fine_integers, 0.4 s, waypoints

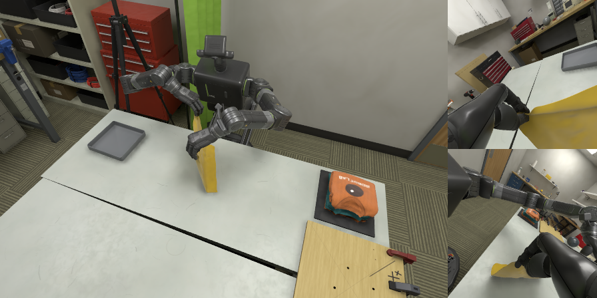R 426 -11 246, -7 17 -98, 1 99 17, 0, tips 10 60 116, 20 40 122, 4 72 125, -13 72 122, -28 74 109. L 677 97 249, 8 -24 -97, -59 77 -24, 0, tips 15 -40 125, 22 -50 126, 7 -49 126, -13 -47 121, -28 -49 109. Base. Camera 1309 436 1026, -65 -22 -73, -34 94 2
42611,-1120,24586,-48,-30638,-2611,0,1026,6007,11557,2025,4020,12175,353,7222,12542,-1267,7173,12171,-2799,7362,10896,67746,9671,24886,-9808,29520,-3984,0,1455,-3993,12506,2169,-4992,12554,681,-4882,12635,-1261,-4726,12121,-2807,-4908,10914,0,0,0

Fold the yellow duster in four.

43584,-3658,22723,-21,-30813,-2079,0,1929,7179,10857,1845,3013,11630,357,7146,12520,-1267,7127,12177,-2794,7288,10895,68670,7090,22944,-9931,29486,-3464,0,1859,-7351,10873,1876,-3068,11709,492,-3810,12081,-1257,-4751,12159,-2795,-4933,10913,4,-40,-2
